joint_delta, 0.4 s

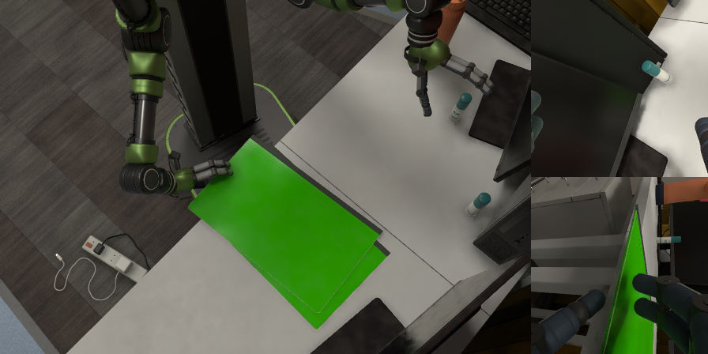R joints 35 -20 91 30 -87 -120, 300 -159 3, 20 94 -29, 6 28 96, 23, tips 0 -21 145, 12 20 146, -12 19 146. L joints 20 -7 134 21 -106 19, 517 320 278, 84 17 -51, -35 -54 -76, 126, tips 0 75 145, 12 -74 147, -12 -74 147. Torso joints 756. Camera 834 -304 1378, -32 16 -93, 51 86 -3

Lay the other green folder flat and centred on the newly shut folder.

R528485541475443446499t500500500i500499500m500500500
